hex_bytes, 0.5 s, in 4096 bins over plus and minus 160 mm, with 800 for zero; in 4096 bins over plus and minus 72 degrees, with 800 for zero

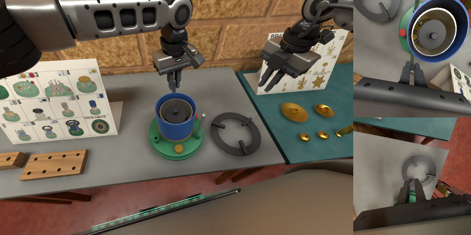R 281 290 324, 0 100 0, 50 0 -87, 14. L -8 311 348, -1 100 1, -89 -1 -46, 11. Base. Head -14 55. Camera 522, 0 82 57, 100 0 0

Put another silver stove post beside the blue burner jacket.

800800800800800800DF18067F88FD800800800F21800800800800800
